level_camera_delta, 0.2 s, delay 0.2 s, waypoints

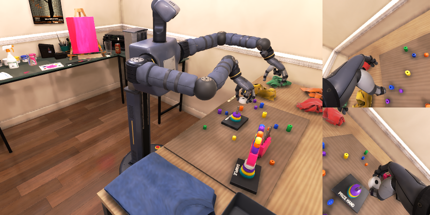R 451 502 941, 5 100 -2, 86 -5 -51, 33, tips 15 21 124, 24 68 125, 6 69 125, -10 42 57, -22 41 52. L 677 457 1101, 0 100 0, -89 0 46, 76, tips 15 -1 124, 24 -92 125, 6 -92 125, -10 -40 66, -22 -39 60. Base. Camera 1458, 1 51 86, 100 -1 0

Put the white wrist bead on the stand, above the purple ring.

R494526528500509500486t501521495i499492498m500489497r500500500l501499501 L500500500
